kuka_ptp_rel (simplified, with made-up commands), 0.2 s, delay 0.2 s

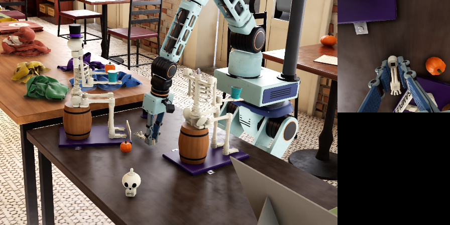R joints -13 41 -8 114 -11 25 -84, 475 3 36, 3 -17 -99, 98 19 0, 19. Torso joints 311. Base. Camera 1371 1299 741, -56 -75 -36, -81 58 4

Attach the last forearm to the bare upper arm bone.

PTP_REL {A1 -2.83, A2 -6.24, A3 -3.77, A4 1.04, A5 4.27, A6 7.19, A7 7.83}
GRIP(0.0)
